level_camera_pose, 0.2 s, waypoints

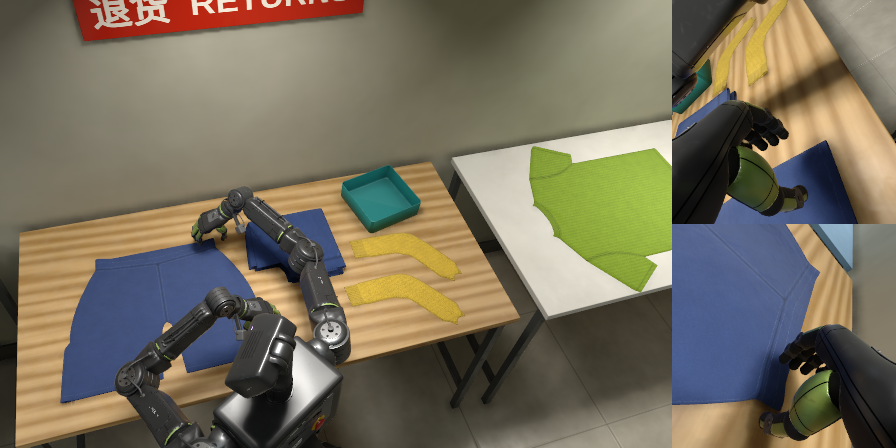R -299 1618 1257, -4 99 11, -96 -1 -27, 60, tips 15 10 125, 21 84 126, 4 85 125, -12 86 122, -28 87 109. L -102 1561 886, 0 100 0, -90 0 -44, 57, tips 15 -13 124, 20 -85 125, 4 -85 125, -12 -86 121, -28 -87 109. Base. Camera 1673, 6 77 64, 100 -8 0
R425905564496599511404499473060t500500500i500500500m500500500r500500500l500500500 L475890472500600500410500456057t500500500i500500500m500500500r500500500l500500500 B500500500

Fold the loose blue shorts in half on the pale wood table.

R425908564496599511404499474060m500501500r500501500 L482900474500600500405500468060t500504500m500501500
